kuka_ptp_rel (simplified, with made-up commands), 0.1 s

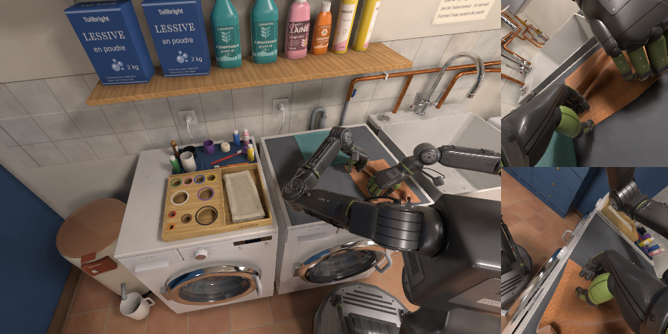R joints 80 10 -92 93 102 -55 -38, 352 124 21, 0 1 -100, -40 92 1, 21, tips 15 28 125, 21 65 125, 4 65 125, -13 66 122, -28 68 109. L joints 43 46 -35 97 82 -78 -36, 485 212 21, 0 0 -100, -38 92 0, 22, tips 15 -29 124, 21 -65 126, 4 -65 125, -13 -65 122, -27 -67 110. Torso joints 382. Base. Camera -304 457 788, 67 19 -72, 23 -97 -5

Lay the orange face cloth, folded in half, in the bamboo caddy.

R: PTP_REL {A1 0.01, A2 -0.66, A3 -0.07, A4 -0.23, A5 -0.26, A6 0.13, A7 0.50}
R: GRIP(21.6)
L: PTP_REL {A1 -0.33, A2 0.43, A3 0.25, A4 0.09, A5 0.31, A6 0.08, A7 -0.34}
L: GRIP(21.6)
